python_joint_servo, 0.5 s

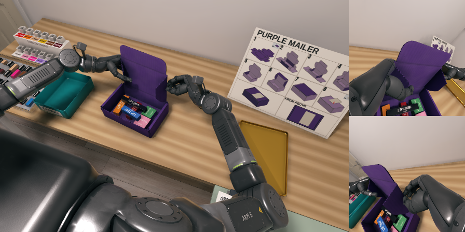R joints 33 36 -45 88 89 -32 25, 517 -61 144, -10 87 -48, 99 11 0, 2, tips 14 43 120, 21 58 123, 4 62 123, -13 63 122, -28 64 109. L joints 31 35 -37 83 97 -40 14, 524 89 146, -14 -88 -46, -99 16 0, 28, tips 16 -27 123, 21 -70 125, 4 -69 125, -13 -68 122, -28 -68 109. Torso joints 375. Base. Camera 9 -253 754, 54 18 -83, 33 -94 2
right.servo_j([0.576, 0.627, -0.781, 1.536, 1.557, -0.558, 0.443])
right.gripper.move(0.002)
right.move_thumb(0.014, 0.043, 0.120)
right.move_index(0.021, 0.058, 0.123)
right.move_middle(0.004, 0.062, 0.123)
right.move_ring(-0.013, 0.063, 0.122)
right.move_little(-0.028, 0.064, 0.109)
left.servo_j([0.550, 0.602, -0.651, 1.447, 1.696, -0.705, 0.240])
left.gripper.move(0.028)
left.move_thumb(0.016, -0.027, 0.123)
left.move_index(0.021, -0.070, 0.125)
left.move_middle(0.004, -0.069, 0.125)
left.move_ring(-0.013, -0.068, 0.122)
left.move_little(-0.028, -0.068, 0.109)
torso.move(0.375)
base.move(0.000, 0.000, 0.000)

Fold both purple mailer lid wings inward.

right.servo_j([0.584, 0.759, -0.768, 1.605, 1.484, -0.607, 0.589])
right.gripper.move(0.026)
right.move_thumb(0.015, 0.025, 0.124)
right.move_index(0.021, 0.071, 0.125)
right.move_middle(0.004, 0.072, 0.125)
right.move_ring(-0.013, 0.072, 0.122)
right.move_little(-0.028, 0.074, 0.109)
left.servo_j([0.568, 0.724, -0.650, 1.492, 1.636, -0.746, 0.352])
left.gripper.move(0.032)
left.move_thumb(0.016, -0.024, 0.123)
left.move_index(0.021, -0.072, 0.125)
left.move_middle(0.004, -0.071, 0.124)
left.move_ring(-0.013, -0.069, 0.122)
left.move_little(-0.028, -0.070, 0.109)
